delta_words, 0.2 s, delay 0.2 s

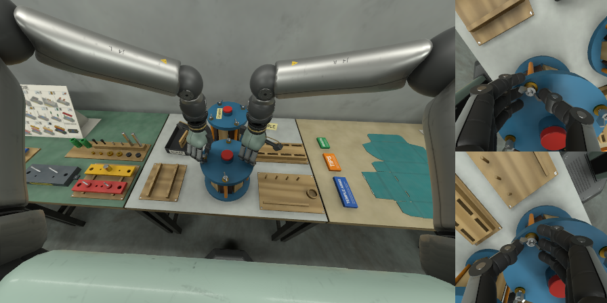R 94 481 362, 1 100 0, -55 0 -83, 21, tips 0 -20 145, 23 17 146, 0 18 147, -23 17 146. L -97 484 376, 0 100 0, 56 0 83, 22, tips 0 21 145, 23 -18 147, 0 -19 147, -23 -18 146. Base. Camera 680, 0 78 63, 100 0 0

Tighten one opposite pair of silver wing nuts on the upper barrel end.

R left 1 cw 25 close 15t500503500i500500500m500498499r500500500 L left 1 cw 25 close 14t500496499i500500500m500503500r500500500 B500500500
